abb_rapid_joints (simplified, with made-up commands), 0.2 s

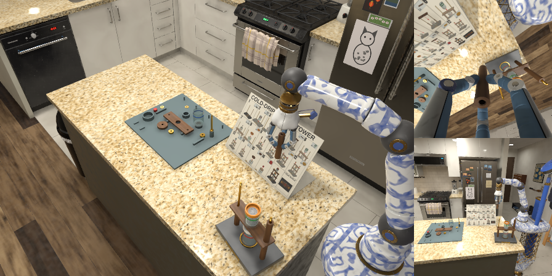R joints 3 14 21 69 -4 97 -96, 480 95 378, 0 1 -100, -38 92 1, 16, tips 0 -16 146, 14 7 146, -14 7 146. Torso joints 590. Base. Camera 51 837 1163, 54 -50 -68, -68 -73 0
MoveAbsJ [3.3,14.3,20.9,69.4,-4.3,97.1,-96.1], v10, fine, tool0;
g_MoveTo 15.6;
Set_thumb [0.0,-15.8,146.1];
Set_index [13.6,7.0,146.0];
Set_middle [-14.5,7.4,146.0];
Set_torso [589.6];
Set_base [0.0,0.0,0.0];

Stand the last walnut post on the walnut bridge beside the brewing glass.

MoveAbsJ [-1.5,19.0,23.1,63.7,-6.6,98.5,-96.2], v200, fine, tool0;
g_MoveTo 0.4;
Set_thumb [0.0,-1.5,138.6];
Set_index [0.6,-3.5,137.3];
Set_middle [-1.6,-2.0,138.8];
Set_base [0.1,0.2,0.0];
